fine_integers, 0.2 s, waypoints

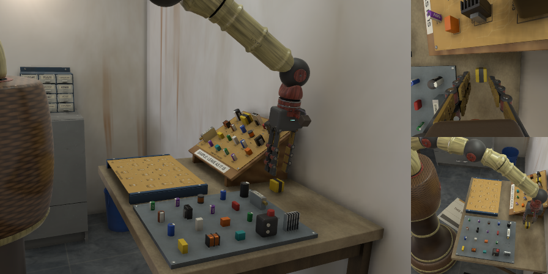R 752 -344 76, 2 11 -99, 96 -29 -1, 41. Camera -152 -984 412, 67 71 -23, 73 -68 4
75169,-34355,7588,-24636,-18203,-1234,4060

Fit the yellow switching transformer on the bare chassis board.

75173,-34129,6677,-24716,-18265,-1253,4060
